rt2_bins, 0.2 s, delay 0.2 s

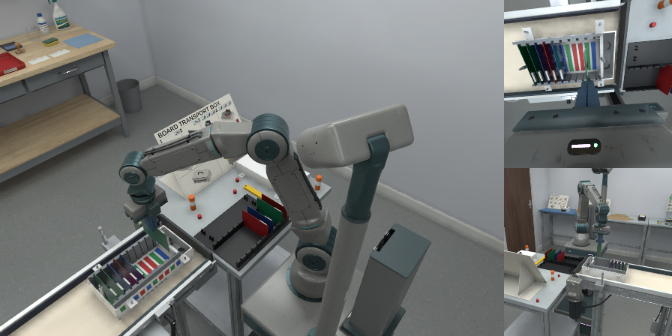R 461 278 248, -1 -1 -100, 1 -100 1, 1. Base. Camera -246 622 1090, 51 -57 -65, -75 -67 -1

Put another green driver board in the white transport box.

0 132 141 117 128 128 128 255 128 128 128
